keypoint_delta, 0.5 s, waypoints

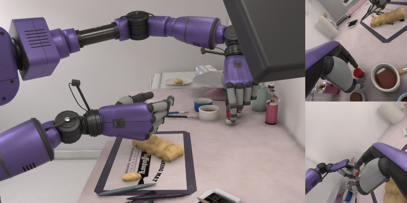R 3 328 997, 56 -3 83, 83 4 -56, 37, tips 26 38 218, 27 126 219, 11 76 130, -17 70 115, -38 68 104. L 308 458 1137, 0 100 0, 8 0 100, 34, tips 26 -40 218, 26 -125 219, 11 -75 122, -17 -71 106, -38 -70 96. Camera 506, -2 32 95, 100 6 0

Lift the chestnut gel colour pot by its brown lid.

R500500500496500503504500498t500500501i500499500m500500500r500500500l501500499 L510446514471500501527501501t500500500i500501500m499499508r500500509l501502508
